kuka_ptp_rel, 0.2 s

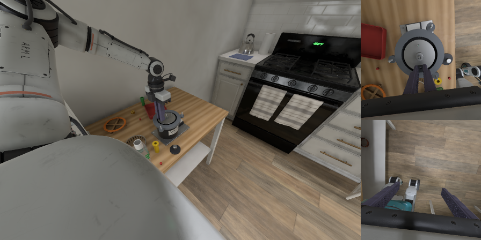R joints 139 52 -103 121 -51 97 -112, 313 -203 355, 0 0 -100, 0 -100 0, 128. L joints -25 122 0 101 116 -60 12, 399 471 146, 0 0 -100, 1 -100 0, 13. Torso joints 365. Base. Head 45 42. Camera 130 59 561, 53 52 -67, 71 -71 0

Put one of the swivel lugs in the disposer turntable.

L: PTP_REL {A1 -0.54, A2 -0.03, A3 0.13, A4 0.10, A5 -0.22, A6 0.47, A7 0.24}
L: GRIP(0.0)
